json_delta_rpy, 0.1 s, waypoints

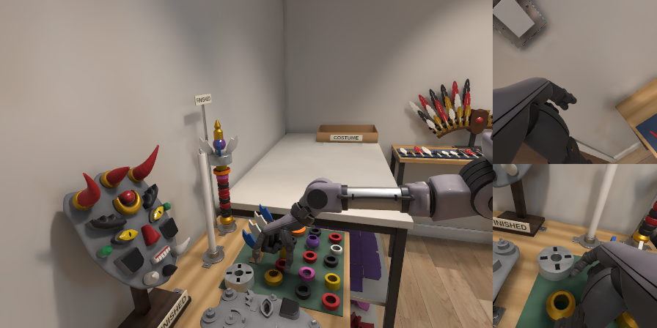R 466 -284 44, 4 42 -91, 98 -21 -6, 43, tips 15 7 124, 24 86 126, 5 44 74, -11 40 66, -27 37 60. L 592 424 282, 0 0 -100, -100 0 0, 96, tips 15 12 123, 26 -105 124, 5 -106 125, -16 -106 122, -40 -102 103. Base. Camera 307 264 500, 35 -89 -30, -94 -34 -6

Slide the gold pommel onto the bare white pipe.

{"right": {"position": {"x": -2.5, "y": 4.3, "z": -11.6}, "rotation": {"roll": 0.2, "pitch": 0.1, "yaw": 0.2}, "grip": 0.36, "thumb": {"thumb_x": 0.0, "thumb_y": 6.0, "thumb_z": 0.0}, "index": {"index_x": 0.0, "index_y": -5.0, "index_z": 0.0}, "middle": {"middle_x": 0.0, "middle_y": 0.0, "middle_z": 0.3}, "ring": {"ring_x": 0.2, "ring_y": -0.8, "ring_z": 0.0}, "little": {"little_x": 0.0, "little_y": -0.3, "little_z": 0.3}}, "left": {"position": {"x": 0.0, "y": 0.1, "z": 0.0}}, "base": {"forward": -0.1, "left": 0.2, "turn_left": 0.0}}
